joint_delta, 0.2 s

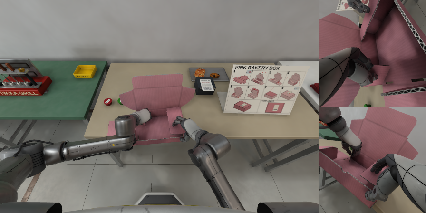R joints -12 13 -29 128 8 -55 12, 459 -96 92, 22 31 -92, 89 32 32, 64, tips 13 14 134, 25 93 136, 7 96 134, -11 44 66. L joints 29 40 -72 110 -8 -55 23, 565 104 57, 50 28 -82, -51 86 -2, 0, tips 17 -44 133, 23 -57 135, 9 -55 134, -11 -47 60. Torso joints 818. Base. Head 0 52. Camera 127 0 730, 62 0 -79, 0 -100 0

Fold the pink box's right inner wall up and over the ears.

R548505455507424378531497t499499500i500501500m500497501r500500502 L498498498494501504501501t494468484i498515493m497513493r500500500
